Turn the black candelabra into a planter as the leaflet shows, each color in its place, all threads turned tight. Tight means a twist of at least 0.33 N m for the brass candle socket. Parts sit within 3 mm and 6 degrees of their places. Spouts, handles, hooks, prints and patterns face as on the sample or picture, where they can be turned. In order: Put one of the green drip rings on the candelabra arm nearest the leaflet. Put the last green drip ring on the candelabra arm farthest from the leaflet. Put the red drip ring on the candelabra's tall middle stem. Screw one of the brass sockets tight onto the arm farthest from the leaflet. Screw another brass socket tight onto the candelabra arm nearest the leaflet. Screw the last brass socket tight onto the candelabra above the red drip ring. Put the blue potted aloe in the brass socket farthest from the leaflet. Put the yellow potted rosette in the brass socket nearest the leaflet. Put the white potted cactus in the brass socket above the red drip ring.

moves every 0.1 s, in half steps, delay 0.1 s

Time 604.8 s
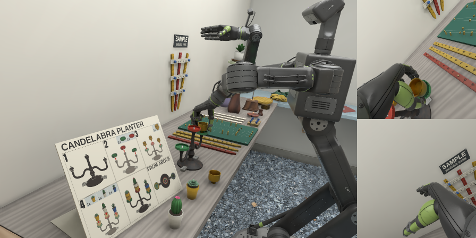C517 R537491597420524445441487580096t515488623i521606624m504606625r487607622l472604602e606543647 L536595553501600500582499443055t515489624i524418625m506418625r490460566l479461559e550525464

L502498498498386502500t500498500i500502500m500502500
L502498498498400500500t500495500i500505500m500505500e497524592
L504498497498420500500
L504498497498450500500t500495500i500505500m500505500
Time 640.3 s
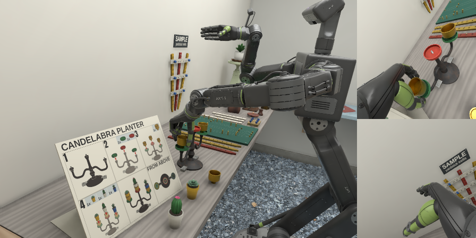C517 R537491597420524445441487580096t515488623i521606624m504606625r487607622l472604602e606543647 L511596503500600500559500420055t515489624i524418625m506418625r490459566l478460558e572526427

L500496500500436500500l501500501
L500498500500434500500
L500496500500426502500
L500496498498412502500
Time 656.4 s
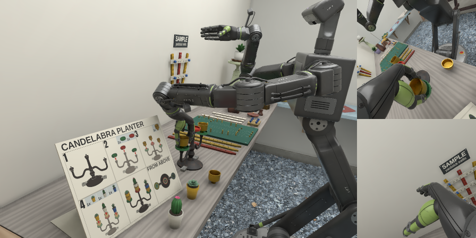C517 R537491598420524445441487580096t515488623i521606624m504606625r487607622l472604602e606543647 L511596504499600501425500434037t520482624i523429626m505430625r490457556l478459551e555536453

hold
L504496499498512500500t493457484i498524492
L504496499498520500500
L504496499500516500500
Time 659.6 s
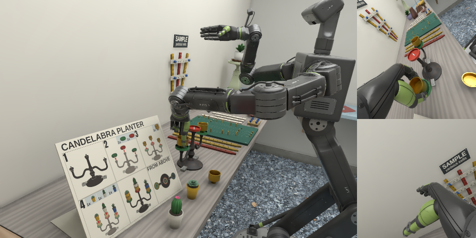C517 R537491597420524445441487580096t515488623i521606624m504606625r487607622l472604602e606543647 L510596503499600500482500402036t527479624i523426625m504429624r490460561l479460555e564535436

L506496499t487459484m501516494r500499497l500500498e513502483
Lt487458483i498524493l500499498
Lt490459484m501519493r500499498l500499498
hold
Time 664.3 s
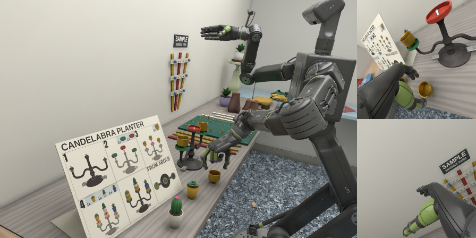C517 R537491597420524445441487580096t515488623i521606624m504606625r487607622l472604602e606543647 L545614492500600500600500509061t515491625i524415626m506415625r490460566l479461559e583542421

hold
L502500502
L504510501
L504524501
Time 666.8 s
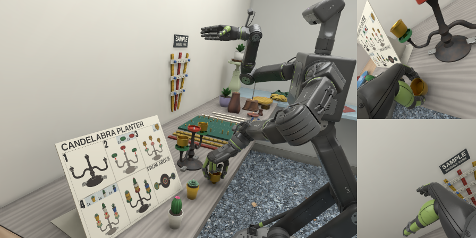C517 R537491597420524445441487580096t515488623i521606624m504606625r487607622l472604602e606543647 L545624492500600500599500510040t515483625i524427626m506429625r490460565l479461559e582547423

Lt501480496r500500497l501499497
hold
Lt502480496r500500497l500500498
Lr500499497l500500498
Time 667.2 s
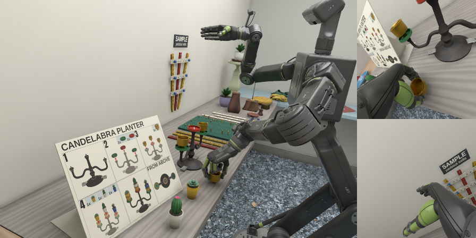C517 R537491597420524445441487580096t515488623i521606624m504606625r487607622l472604602e606543647 L545624492500600500599500510039t514482624i524427626m506429625r490460562l479460555e582547423

hold
Lr500499497l500499498
L500496502
hold
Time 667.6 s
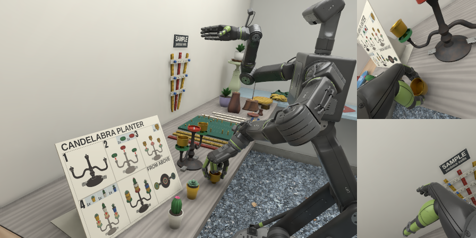C517 R537491597420524445441487580096t515488623i521606624m504606625r487607622l472604602e606543647 L545624492500600500599500510039t514482624i524427626m506429625r490459558l478460553e582547423

Lt503480496r500499498l500499499
hold
hold
L502478502r500498499l500499499
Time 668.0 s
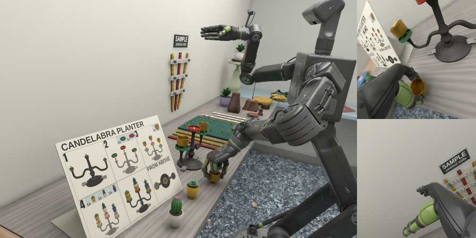C517 R537491597420524445441487580096t515488623i521606624m504606625r487607622l472604602e606543647 L545624492500600500599500510039t515482624i525427626m506429625r490458556l478459552e582547423

L501454506500498500500
L493430518500490500500
L485412529500484500500t503478495m500509497e467486520
L479404541500480500500t503476494i498514497m500510497e452488536
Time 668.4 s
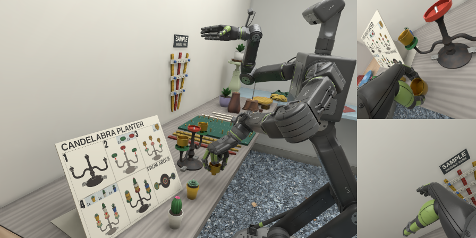C517 R537491597420524445441487580096t515488623i521606624m504606625r487607622l472604602e606543647 L544614494500600500599500515039t515482624i525427626m506429625r490457555l478458551e581545423

L476404545500478500500t503473494i498515497m499511497
L473406550500476500500t503472493m499512496
L473408550500474500500i498516496
L471410552500472500500e434478573
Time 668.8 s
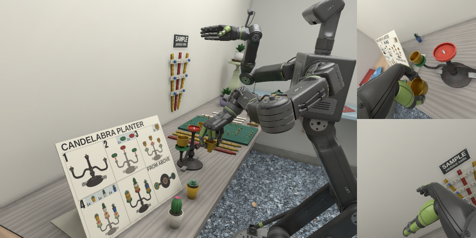C517 R537491597420524445441487580096t515488623i521606624m504606625r487607622l472604602e606543647 L538594504500600500595500531038t516482624i524427626m506430625r490457555l478458551e570543432

L470412555500474500500e432446582
L466414559500474500500e436426583
L465424562500476500500e448422581
L462456566500478500500e459434583
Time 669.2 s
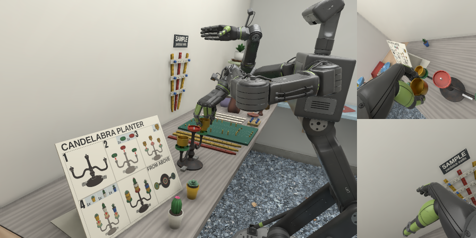C517 R537491597420524445441487580096t515488623i521606624m504606625r487607622l472604602e606543647 L531576516500600500587500550038t516482624i524427626m506430625r490457555l478458551e557534449

L462490566500480500500e469452581
L472516548500486502500e481472561
L484526525500492502500e491486536
L495520507e497496515
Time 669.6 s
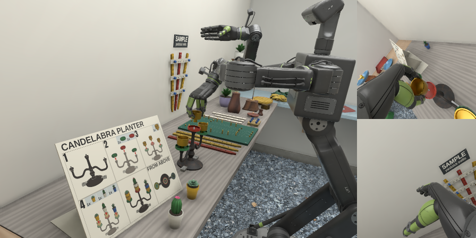C517 R537491598420524445441487580096t515488623i521606624m504606625r487607622l472604602e606543647 L524575528500600500580500560038t516482624i524427626m506430625r490457555l478458551e550523465

L500506500
hold
hold
hold
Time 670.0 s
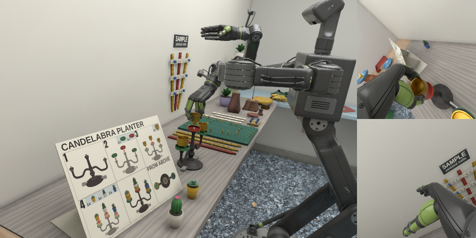C517 R537491597420524445441487580096t515488623i521606624m504606625r487607622l472604602e606543647 L523577528500600500579500561038t516482624i524427626m506430625r490457555l478458551e549522467

L502500498
L503504495e500492498
L503508493e502486498
L503508493t502472492m500511496e500486502
L503508495e500494500
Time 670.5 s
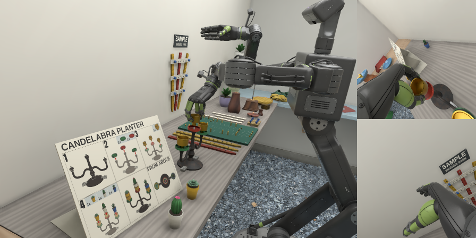C517 R537491598420524445441487580096t515488623i521606624m504606625r487607622l472604602e606543647 L523579528500600500580500561038t516482624i524427626m506430625r490457555l478458551e549521466

L502506500e499494506
L502508500e499490506
L502508500e499490506
L502510500e499494506
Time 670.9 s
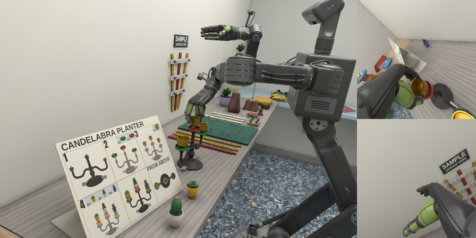C517 R537491597420524445441487580096t515488623i521606624m504606625r487607622l472604602e606543647 L523581527500600500579500561038t515482624i525428626m506430625r490457555l478458551e549519467

L500508498e499500506
Le500504500
hold
L500498500
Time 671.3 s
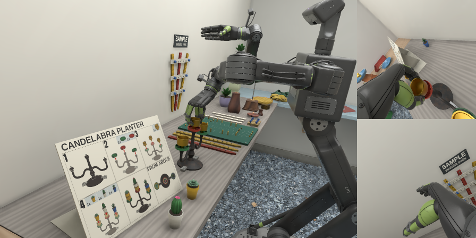C517 R538491598420524445441487580096t515488623i521606624m504606625r487607622l472604602e606543647 L524582527500600500580500561038t514482624i524428625m506430625r490457555l478458551e549518467

hold
hold
hold
hold
hold
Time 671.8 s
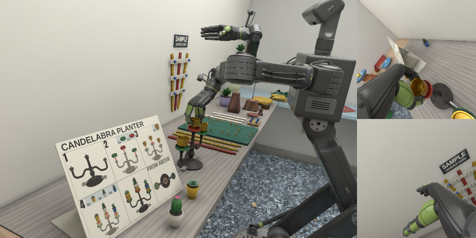C517 R537491597420524445441487580096t515488623i521606624m504606625r487607622l472604602e606543647 L524582527500600500579500561038t514483624i524428625m506430625r490457555l478458551e549518467

L500498500500518500500t505472494
L498500500502550500500
L498500498502578500500
L498500500502590500500
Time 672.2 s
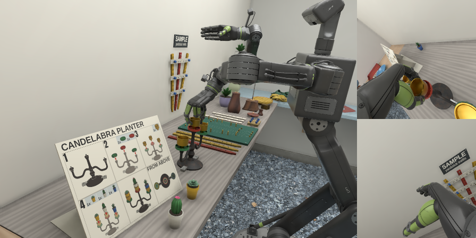C517 R537491598420524445441487580096t515488623i521606624m504606625r487607622l472604602e605543647 L523582527501600500591499540038t514483624i524428625m506430625r490457555l478458551e550518463

L498500500500594500500
L498500502502596500500
L500500502502596500500
L500500502502596500500t503471493i498514497m500509498
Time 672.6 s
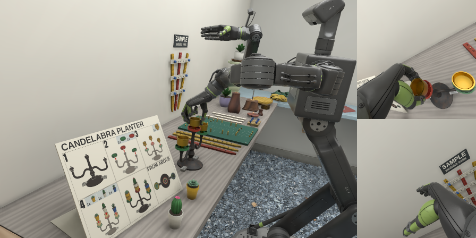C517 R537491597420524445441487580096t515488623i521606624m504606625r487607622l472604602e606544647 L523582528501600500596499473038t515483625i524428625m506431625r490457555l478458551e557518447

L502500502502594500500
L504500501502594500500
L505498503504590497500
L505498503503588495500
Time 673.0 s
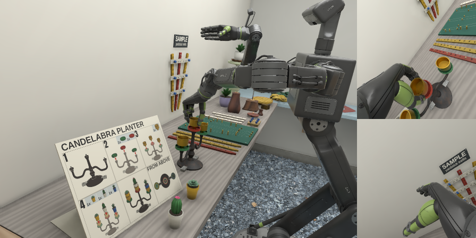C517 R537491597420524445441487580096t515488623i521606624m504606625r487607622l472604602e606544647 L523582528500600499557499418038t516482625i524427626m506430625r490457555l478458551e563518437

L505500503502596500500
L505500503502602502500
L506498501502600502500
L506498501502598502500
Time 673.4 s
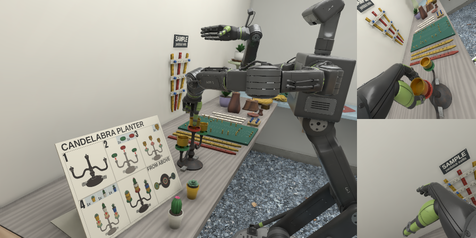C517 R537491597420524445441487580096t515488623i521606624m504606625r487607622l472604602e605543647 L523582528500600500491500400038t516482625i524427626m506430625r490457555l478458551e560522441

L506500501500596500500i498516496m500511496
L506500501500596500500
L506500499500594500500
L506498499500590500500
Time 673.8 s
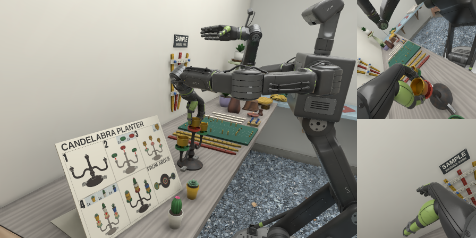C517 R537491597420524445441487580096t515488623i521606624m504606625r487607622l472604602e605543647 L523582529500600500429500430038t516482625i524427626m506430625r490457555l478458551e553528455

L504498497500586500500
L504500497500562500500
L504498497500526500500
hold
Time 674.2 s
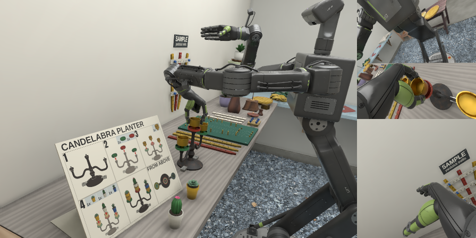C517 R537491598420524445441487580096t515488623i521606624m504606625r487607622l472604602e605543647 L524583529500600500403500474038t516482625i524427626m506430625r490457555l478458551e549529470

hold
L503498495500498500500t502475494i498514497m500510497e498494502
L503500493500494500500t501489498i499506499m500505499e498494498
L505500493500486500500t500501500i500499500m500499500
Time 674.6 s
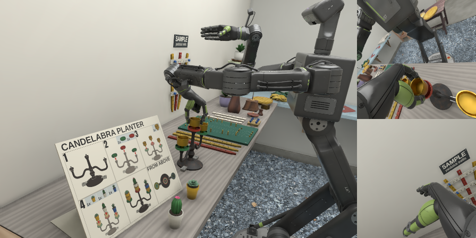C517 R537491598420524445441487580096t515488623i521606624m504606625r487607622l472604602e606543647 L524582529500600500403500474038t515482625i524427626m506429625r490457555l478458551e549528471

L504500491500478500500t501503500i500497500m500498500
L503500493500458500500t502504500i500495500m500496500
L503500495500434500500t502507500i500491500m500489500r500501502l500501501
L502500498498410500500m500489500r500502506l501503503e524500422
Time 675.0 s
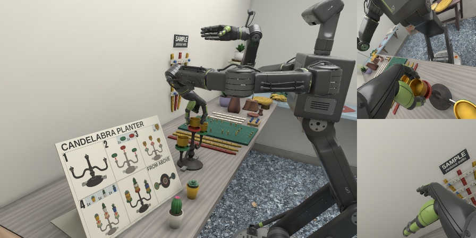C517 R537491598420524445441487580096t515488623i521606624m504606625r487607622l472604602e605543647 L524583528500600500412500452046t515486624i524423626m506426626r490457555l478458551e550528465

L502498500498394500500t500502500i500496500m500493500r500502504l501502506
L502496502500390500500m500499500r500503504l501501504
L502498502500392502500t500498500r500501505l500500502e540478421
L500498502500404502500l500500502
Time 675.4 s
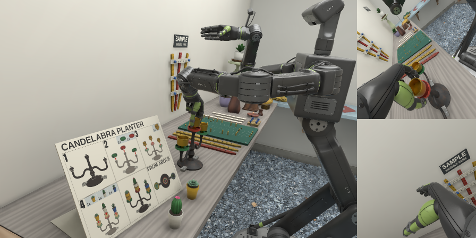C517 R537491597420524445441487580096t515488623i521606624m504606625r487607622l472604602e605543647 L524583528500600499470499405057t516490624i524418626m506417626r490460561l478460556e557528447

L500498502500416502500e523466461
L500500502500422500500r500500502
L500496502500426502500l500500502
L500498502500432502500e504472497
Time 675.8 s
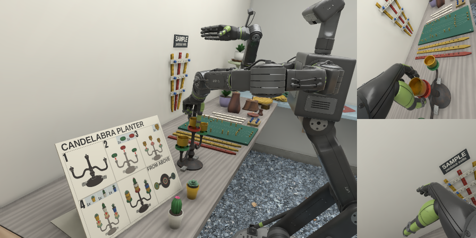C517 R537491597420524445441487580096t515488623i521606624m504606625r487607622l472604602e606543647 L524583528500600499531499405056t516489624i524418626m506418626r490460565l478460558e562521438

L500498502500434500500
L500498500500428500500l501501501
L500496500500422502500
L500496500500416502500
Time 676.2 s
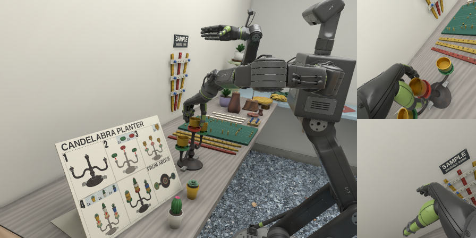C517 R537491597420524445441487580096t515488623i521606624m504606625r487607622l472604602e605543647 L524583528501600500573499432056t516489624i524418626m506418626r490460566l479461559e562517438

L498496500500406502500e467504553
L500498498498394500500
L500496498498388500500
L502496500498388500500t499497500i500503500m500504500e460508599
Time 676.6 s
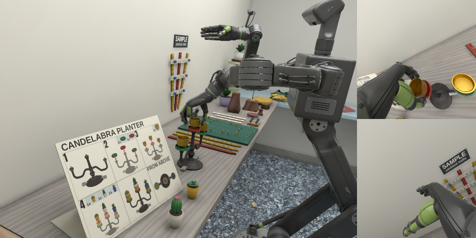C517 R537491597420524445441487580096t515488623i521606624m504606625r487607622l472604602e605544647 L523583528501600500600499497056t516489624i524418626m506418626r490460566l479461560e556519448

L504498499498402500500t499495500i500504500m500506500
L504498499498422500500i500505500e480502569
L504500497498454500500t500501500i500506500m500506500
L502498498498482500500t500502500i500506500m500506500
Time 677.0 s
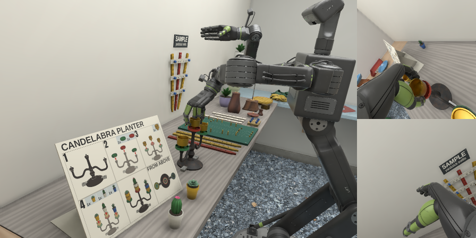C517 R537491598420524445441487580096t515488623i521606624m504606625r487607622l472604602e606543647 L523583528500600501581500558047t514485625i524422626m506423626r490460566l479461560e550520465

L502498498i500507500m500506500
Li500507500m500506500
Li500507500m500500499
Lt501494500i499504499m500503499
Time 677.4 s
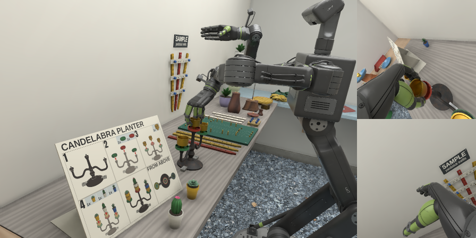C517 R537491597420524445441487580096t515488623i521606624m504606625r487607622l472604602e606543647 L523583528500600500579500561043t514488625i524429626m506429626r490460566l479461560e549520467

L504498501500514500500t501484498i499508498m500507497r500500498l500499498
L504498501500546500500t502475495i498512496m500512496r500500497l500500497e508488468
L502498502502576500500t502474494i498515495m500514495l501500497
L502500500502598498500t502473494i498517495m500516495r500500497l501500497e528486419
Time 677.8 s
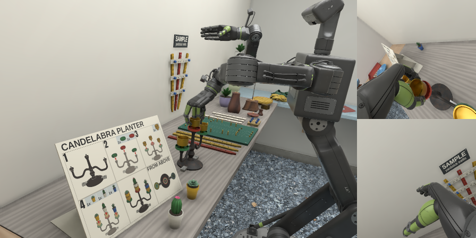C517 R537491598420524445441487580096t515488623i521606624m504606625r487607622l472604602e606543647 L523583528500600500591500542039t515484624i524430626m506429625r490460564l479461557e550519464

L502500500502608498500r500500497
L504498501502612500500i498516496l500500498e542496411
L506500501502608500500t501473494r500500497l500500498
L506500499502594500500e532484451
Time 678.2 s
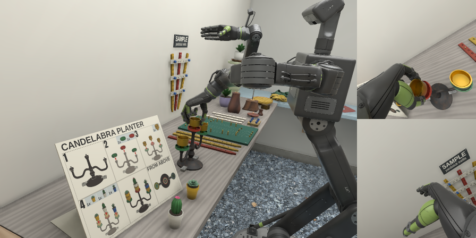C517 R537490597420524445441487580096t515488623i521606624m504606625r487607622l472604602e606543647 L523583529500600500594500465039t516484624i525431625m507430625r491460561l479461555e557517446

L506500499502582498500m499515495r500499497l500499498
L506500499502574498500
L506500497502570498500
L506500497500566498500r499499499l500499499
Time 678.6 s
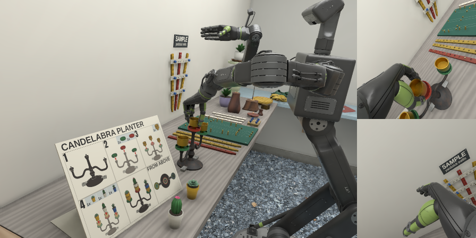C517 R537491598420524445441487580096t515488623i521606624m504606625r487607622l472604602e606543647 L523583529500600500557500418039t515484624i525431626m506429625r491459558l479460552e562514438

L506500497500564498500
L505500495500570498500e490538510
L505498495500576498500r500499499l500499499
L505498495502582498500
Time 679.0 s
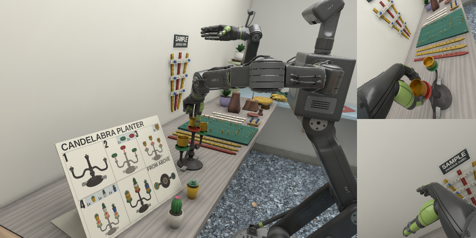C517 R537490598420524445441487580096t515488623i521606624m504606625r487607622l472604602e606543647 L524583529499600500511500401039t515484624i525430626m506429625r490459557l478459552e561518439

L505498493502596498500
L503498493500608498500e456522582
L503498493500612498500
L503496493500612498500
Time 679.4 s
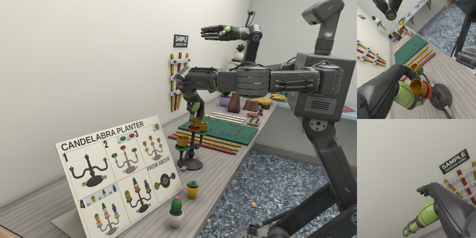C517 R537491598420524445441487580096t515488623i521606624m504606625r487607622l472604602e606543647 L524583528499600500442500418039t515484624i525430626m506429626r490458556l478458551e555525449

L501496494500602498500e470500599
L499496494498586498500
L499496496498552498500
hold
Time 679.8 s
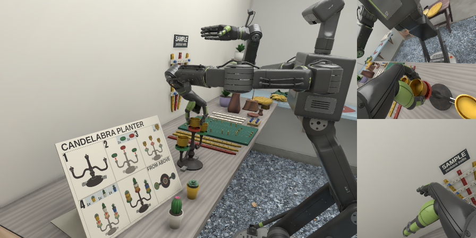C517 R537491598420524445441487580096t515488623i521606624m504606625r487607622l472604602e606543647 L524583528500600501404500473039t515484624i525430626m506429626r490458556l478458551e549526468

hold
hold
L502498498500500500500
hold
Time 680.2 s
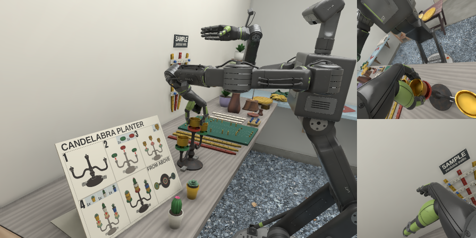C517 R537491597420524445441487580096t515488623i521606624m504606625r487607622l472604602e606543647 L524583528500600501403500477039t515484624i525430626m506429626r490458556l478458551e549526471

hold
hold
L502496498498496498500t500478495i498513496m499514495r500499499
L502496498498492498500t500491499i499506499m500506498r500499500
L502496498498486498500t500501500i500499500m500499500r500501500
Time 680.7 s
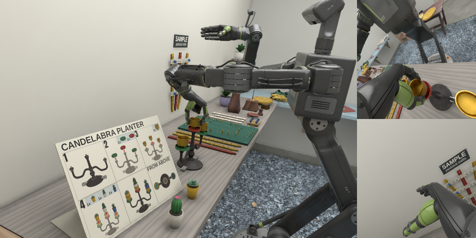C517 R537491598420524445441487580096t515488623i521606624m504606625r487607622l472604602e606543647 L524583528500600500403500476039t515484624i525430626m506429626r490458556l478458551e549526470

L502496498498478500500t501503500i500497500m500497500r500501500
L504496497500456500500t501505500i500495500m500496500
L504498497500432500500t501508499i499487499m500489499r500501502l500501503e513498441
L504498499498410500500t500504500m500491499r500501506
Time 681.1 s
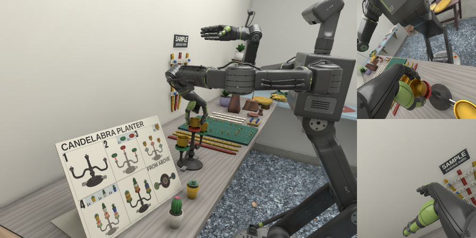C517 R537491598420524445441487580096t515488623i521606624m504606625r487607622l472604602e606543647 L524583528500600500412500452047t515488624i525426626m506425626r490458556l478458551e550526465

L504498501498396500500t500499500i499494499m500494499r500501505l501502506
L504496501500390500500m500499500l500501503e540492411
L502498502500392500500i500502500r500500502l500500503e538478424
L501498504500404500500r500500502l500500502e533466447
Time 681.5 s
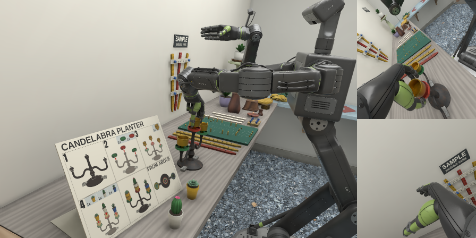C517 R537490597420524445441487580096t515488623i521606624m504606625r487607622l472604602e606543647 L524583528500600499469499405056t515489624i524417625m506417625r490460561l478460556e556525447

L503502504500420500500m500501500
L501496504500428502500r500500502e515464481
L500500502500430502500r500500502l500500501
L500496500500432500500e504466499
